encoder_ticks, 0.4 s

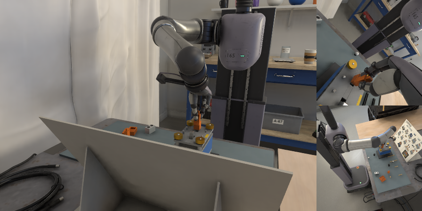R joints 94 18 69 65 130 99 48, 468 -46 905, 0 0 -100, -100 9 0, 7, tips 12 29 105, 21 48 106, 6 50 105, -8 35 47. Torso joints 774. Base. Camera 1098 141 1146, -85 -43 -31, -45 89 0
3117,2253,2836,2786,3526,3175,2592,7,12,29,105,21,48,106,6,50,105,-8,35,47,774,0,0,2048

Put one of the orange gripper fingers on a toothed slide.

3112,2251,2834,2782,3524,3172,2589,0,15,41,101,19,41,103,5,45,103,-8,36,47,774,0,0,2048
